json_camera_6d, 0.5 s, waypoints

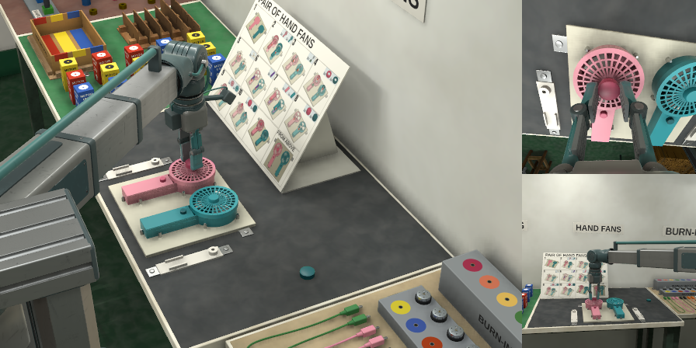R -145 -33 1811, 1 82 57, 57 47 -68, 27. Camera 1084, -1 -82 -58
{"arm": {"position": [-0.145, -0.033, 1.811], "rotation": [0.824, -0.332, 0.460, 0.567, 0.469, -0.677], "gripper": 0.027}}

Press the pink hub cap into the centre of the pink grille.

{"arm": {"position": [-0.144, -0.018, 1.822], "rotation": [0.824, -0.332, 0.460, 0.567, 0.469, -0.677], "gripper": 0.016}}
